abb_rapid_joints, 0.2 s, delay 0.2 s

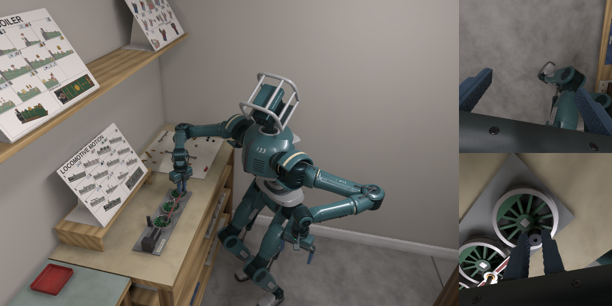R joints 75 46 -74 113 -98 99 -36, 416 -179 59, 0 0 -100, -98 -19 0, 17. L joints 90 122 -100 141 -98 84 -135, 189 420 33, 0 0 -100, 42 -91 0, 110. Torso joints 355. Base. Camera 936 1023 1107, -47 -70 -54, -84 54 2
T_ROB_R: MoveAbsJ [74.8,46.2,-73.9,113.1,-97.8,98.6,-36.1], vmax, fine, tool0;
T_ROB_R: g_MoveTo 16.6;
T_ROB_L: MoveAbsJ [90.3,122.1,-100.1,141.4,-97.8,83.9,-135.3], vmax, fine, tool0;
T_ROB_L: g_MoveTo 110.0;
Set_torso [354.6];
Set_base [0.0,0.0,0.0];

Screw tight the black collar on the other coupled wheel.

T_ROB_R: MoveAbsJ [73.7,45.9,-72.7,113.1,-98.4,99.4,15.2], vmax, fine, tool0;
T_ROB_R: g_MoveTo 10.7;
T_ROB_L: MoveAbsJ [90.3,122.1,-100.2,141.4,-97.8,83.9,-135.3], vmax, fine, tool0;
